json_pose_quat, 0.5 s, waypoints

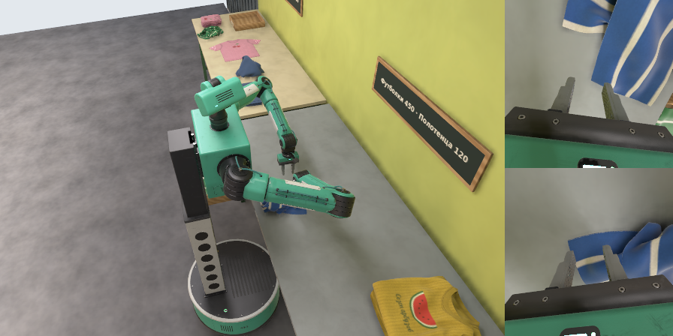R 406 -46 857, -1 4 -100, -95 31 2, 42. L 408 175 902, -2 -6 -100, -100 3 2, 42. Base. Camera -40 -1236 2297, 13 73 -68, 97 -23 -6
{"right": {"position": [0.406, -0.046, 0.857], "rotation": [0.007, -0.587, 0.809, 0.019], "gripper": 0.042}, "left": {"position": [0.408, 0.175, 0.902], "rotation": [0.029, 0.698, -0.716, 0.013], "gripper": 0.042}, "base": [0.000, 0.000, 0.000]}

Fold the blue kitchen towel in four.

{"right": {"position": [0.408, -0.042, 0.848], "rotation": [0.010, -0.596, 0.802, 0.021]}, "left": {"position": [0.426, 0.165, 0.895], "rotation": [0.021, 0.707, -0.707, 0.028]}}
